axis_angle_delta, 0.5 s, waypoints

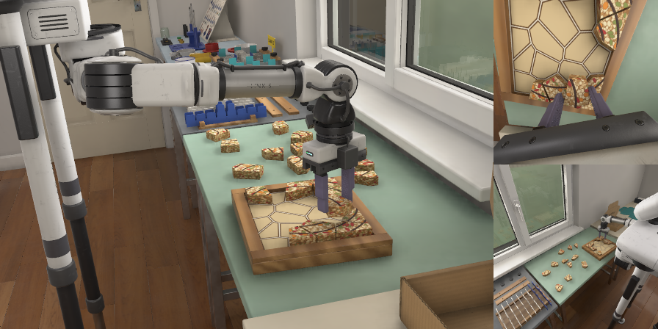R 647 -358 85, 0 -1 -100, 93 37 -1, 47. Base. Camera 320 -1262 542, 17 92 -37, 98 -21 -7

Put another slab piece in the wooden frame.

position: 3.2 5.5 -0.6; rotation: 0.01 -0.01 -1.00 24.1; gripper: 4.5
